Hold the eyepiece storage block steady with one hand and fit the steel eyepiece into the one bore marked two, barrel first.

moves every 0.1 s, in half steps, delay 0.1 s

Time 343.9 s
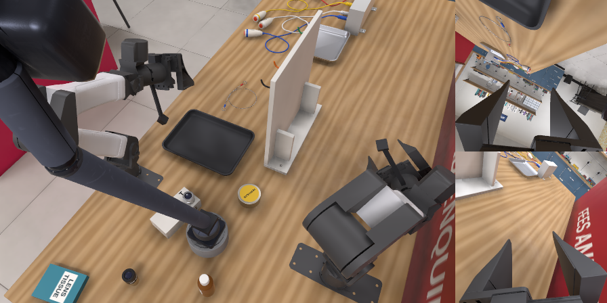C554 R591668373517539591576436513075 L457670445555541573417526548075

hold
R496500501497498500500 L503500494499500501500
R484498504496492499500 L504500484497500503500
R470492507490486499500 L510498470493502507500
R450486510486478497500 L517496455490504510500
R432478511480470494500 L523492438487506513500
R415476508475462494500 L529492421486506517500
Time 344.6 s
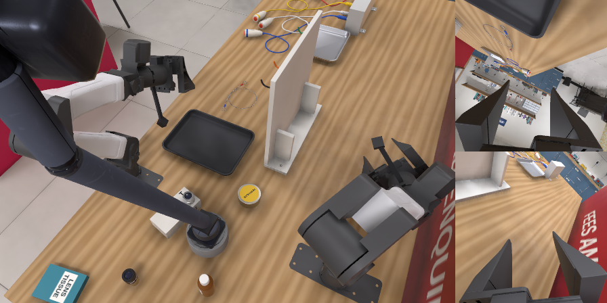C554 R586668374511543589574437522075 L459671440554545571416525548075

R402470504470456493500 L529492410484506518500
R393466496469452494500 L525492400483508520500
R387462488468450493500 L516492397483510520500
R384460482468450493500 L509492395483512520500
R384460477466448491500 L504492395483512520500
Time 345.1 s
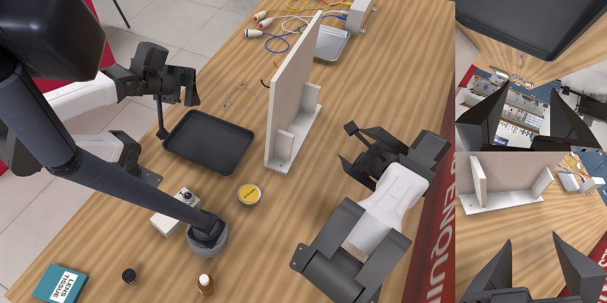C554 R566662375486561578559442556075 L465669421551561561416520550075

R386460472466448491500 L498492395484512518500
R386458467466448491500 L494490397486514517500
R381456460466448491500 L491488397487514515500
R380454452468448493500 L488488397487514515500
R377452447469446491500 L487490392489514517500
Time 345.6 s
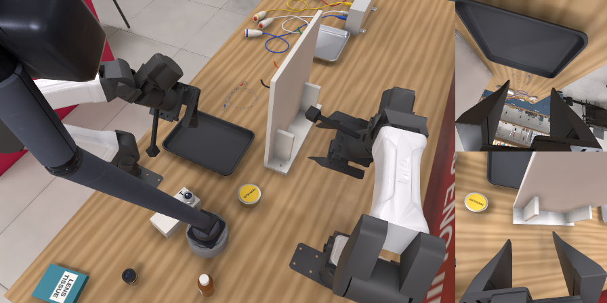C554 R541653369466579551529458586075 L465669398546575548418516555075

R377456441470446490500 L482492388489516517500
R376462431472446488497 L477492385490516518500
R375474427475446489500 L467492381491516517500
R372488427477444491495 L460494377491514517500
R368506434479444493500 L453502378493512516500
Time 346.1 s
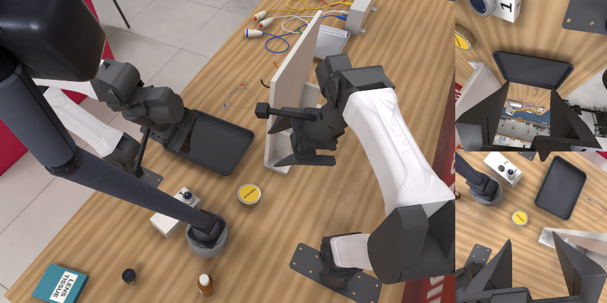C554 R514644357458589517490477597075 L462667373541585534423512562075

R370524442479444496500 L446510385496510516500
R376546454477444500500 L444522392496508516500
R381566468475444505493 L446530402496504516500
R394582484473448510500 L454534416497500514500
R409592499473452513497 L465536430498498516500
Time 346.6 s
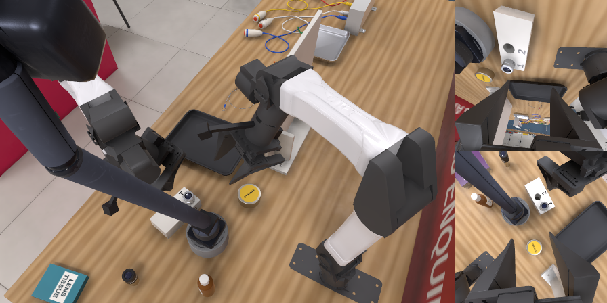C554 R487651347458590485450492586064 L452670347533591525427508568075

R428592509474458514500 L478536443497496514500
R442588512477464514500 L486536455496496513500
R455576511482472513500 L493530465496496510500
R465560507484478510495 L496526473497498508500
R472544505489484508500 L497520483
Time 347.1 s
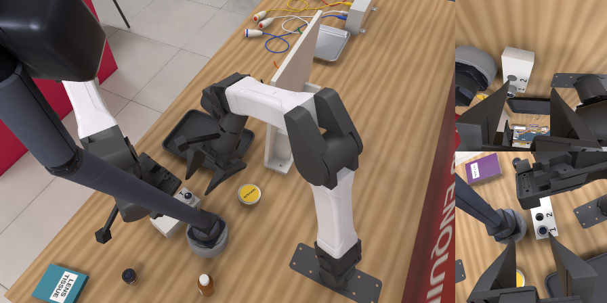C554 R471669348459580457427499569061 L447677335524594524425502566075

R477530505491488508500 L497516489499498504500
R486518503 L497510494500498503500
R492510500
hold
hold
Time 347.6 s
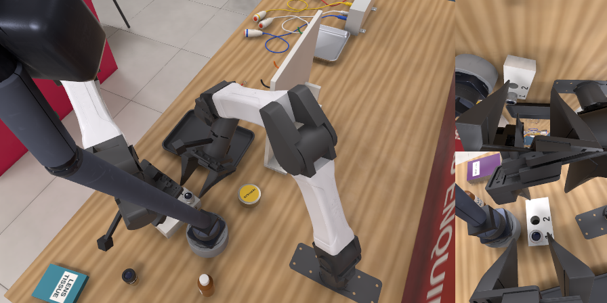C554 R467676349459576449422500563056 L447680333521595523425500566075

R494508500497500500500 L507508484501502496500
R493514499499502499500 L513516473504504490500
R490522499499504499500 L517526469506506489500
R489528494497504500496 L514534472504504487500
R490534493 L511538480
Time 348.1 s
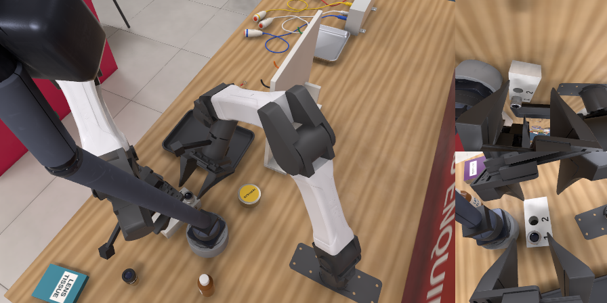C554 R466678349458576450423500564052 L449684329527593526427502568075

R493536490497502500493 L506542489
R493532490 L501540496501500499500
R493528490499502499495 L500534497501500499495
R494522491 L500524500
R496516493 L500516503
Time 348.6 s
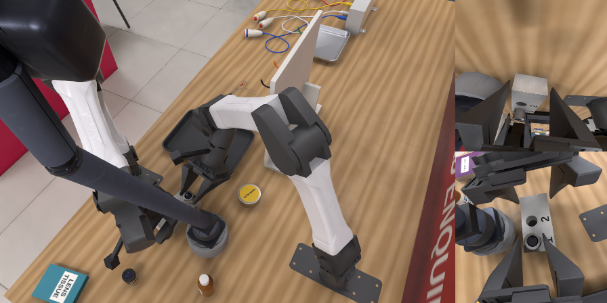C554 R465684348458576450424501565040 L449691327528592526427504568070

L500510503
hold
hold
L500504500501500499480
hold
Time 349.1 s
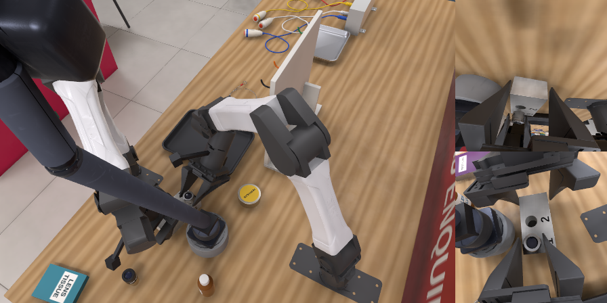C554 R464685347458576450424501565040 L449692327529592526427504568070

hold
hold
R499506496497500500480
hold
hold
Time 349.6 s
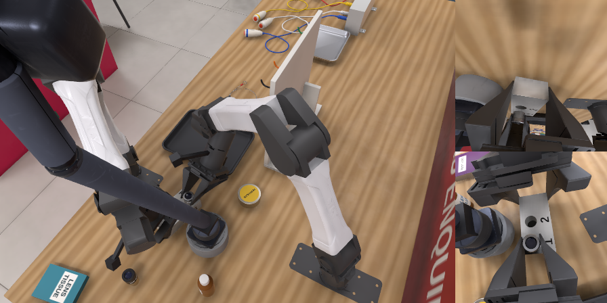C554 R464685348457575450424500565028 L449692327529592526427504568059

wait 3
R500490494500500500500
R499476496501500501500
R500462497
R501454499
R500452497
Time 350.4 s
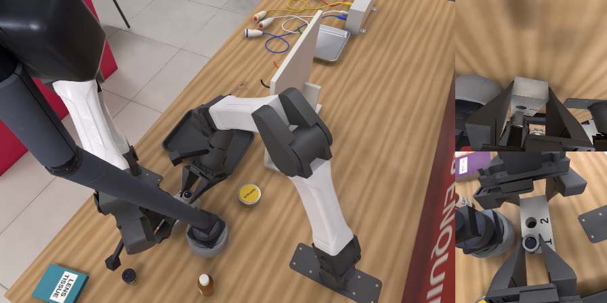C554 R464681348457576451424499566028 L449692327529592526427504568059

R500454497
R497462497
R493470493
R489478489503500500500
R483486480504500499500
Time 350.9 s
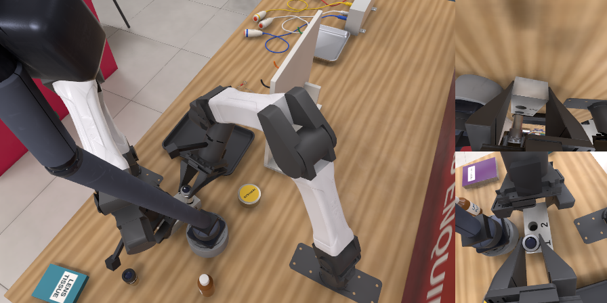C554 R463676347458576451424500565028 L449692327529592526427504568059

R476490470509500497500
R471496464510502496500
R473498467509502494500
R478500474507500496500
R486500480
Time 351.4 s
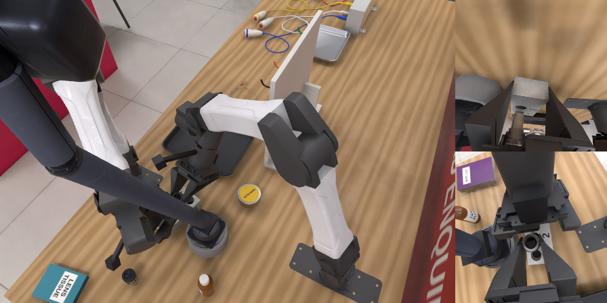C554 R458675341460580456425499566028 L449692327529592526427504568059

R492500486501500499500
hold
hold
hold
R494506500
R491518503499500501500
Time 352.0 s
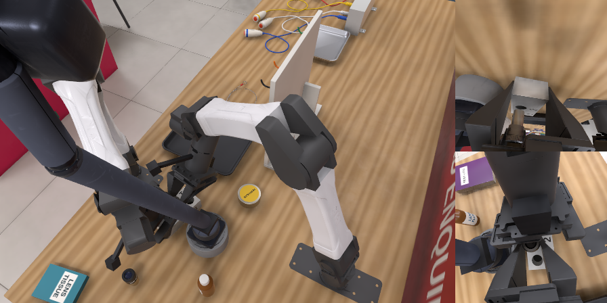C554 R457676340462581456425500566028 L449692327529592526427504568059

R492522500
R494522494
R496520493497500500500
R496522493497500500500
R497522497496500501500
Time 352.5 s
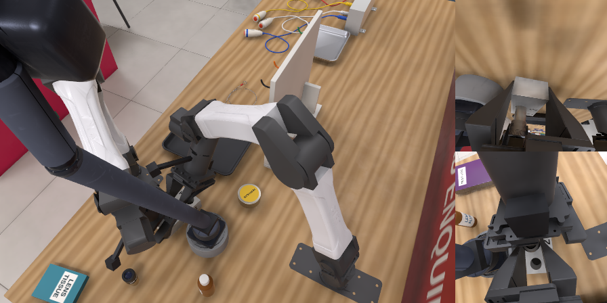C554 R456679339461580455424500566028 L449692327529592526427504568059

R500516500491500506500
R503518500490498507500
R504522499489498508500
R503524497490498507500
R503522497491498506500
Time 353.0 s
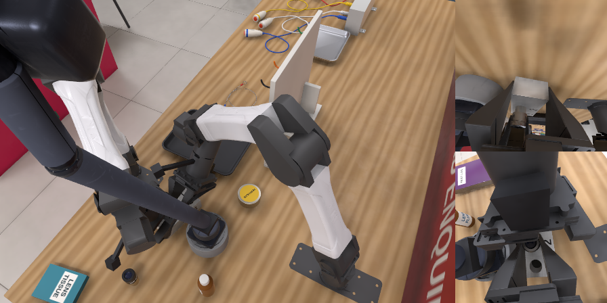C554 R457682340458577452424500566028 L449692327529592526427504568059

R506526497496498499500
R507530499500500494500
R513538502503500492500
R514538503504500490500
R506518500503498494500
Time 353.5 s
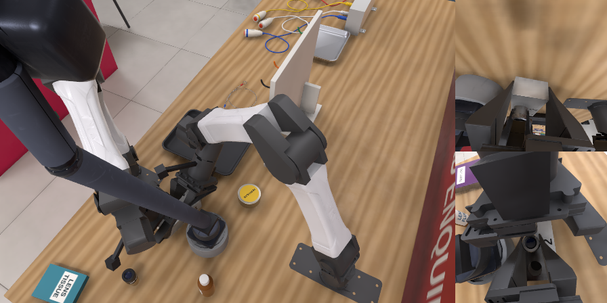C554 R457685340457575450424500565028 L449692327529592526427504568059

R500498503501500501500
R499494501500500503500
hold
hold
R499498501500500503512
R499502501499500501516 L500502503501500501515
R500502500
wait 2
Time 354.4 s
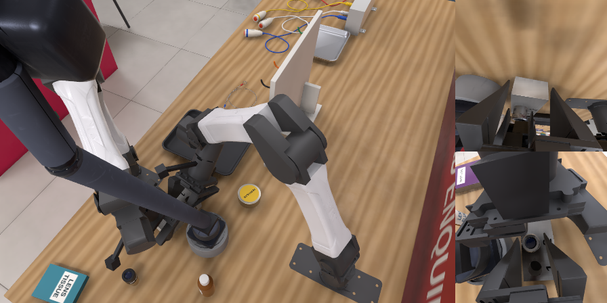C554 R457685340456574449424500565044 L450692327529592526427504568074

hold
R500496500
R503488503500500500504
R507472510 L499494501500500500500
R511458517501500501508 L497484500
R514444528 L500464500
R520440537501500501510 L500444497
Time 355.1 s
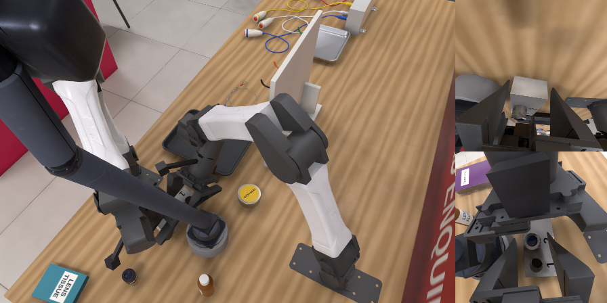C554 R458682341457574449424501565056 L449691328529592526427503568074

R521444538 L497430497
R522450534501500501509 L497422500
R518464527 L496426501
R514478520 L496434501
R510488513 L496452501
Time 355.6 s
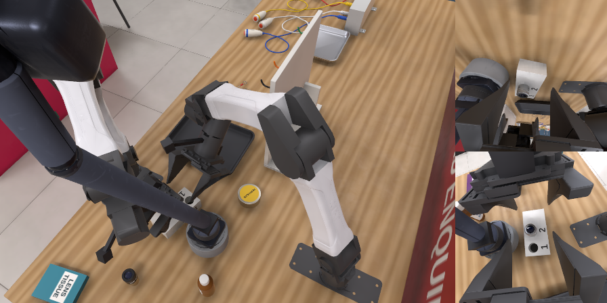C554 R462671348456574449424500565075 L449678328529592526427504568074

L497468500
hold
hold
hold
hold
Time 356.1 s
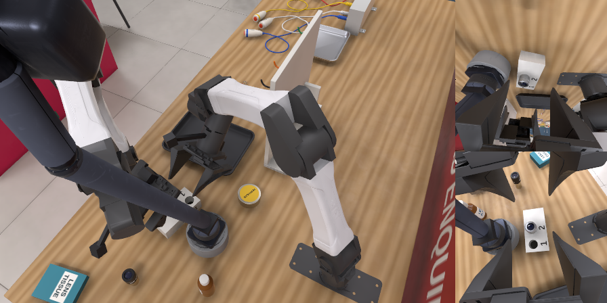C554 R463669349456574449424500565075 L449672328529592526427503568074

hold
hold
hold
hold
hold
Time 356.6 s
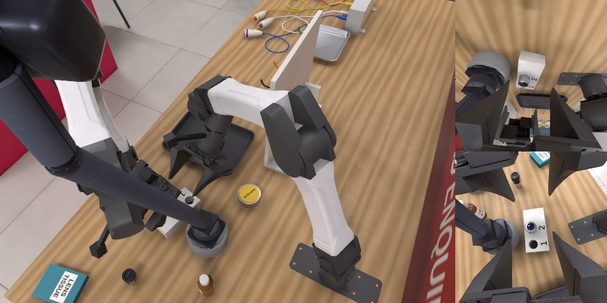C554 R463669349456574449424500565075 L449672328529592526427503568074

hold
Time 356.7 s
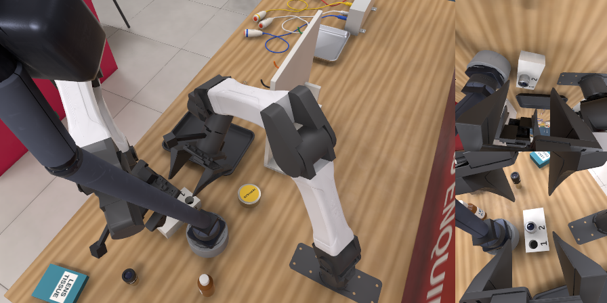C554 R463669349456574449424500565075 L449672328529592526427503568074

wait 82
R500502503501500499500
hold
hold
hold
hold
hold
hold
hold
hold
hold
hold
hold
hold
hold
hold
hold
hold
hold
hold
hold
hold
hold
hold
hold
hold
hold
hold
hold
hold
hold
hold
hold
hold
hold
hold
hold
hold
hold
hold
hold
hold
hold
hold
hold
hold
hold
hold
hold
hold
hold
hold
hold
hold
hold
hold
hold
hold
hold
hold
hold
hold
hold
hold
hold
hold
hold
hold
hold
hold
hold
hold
done
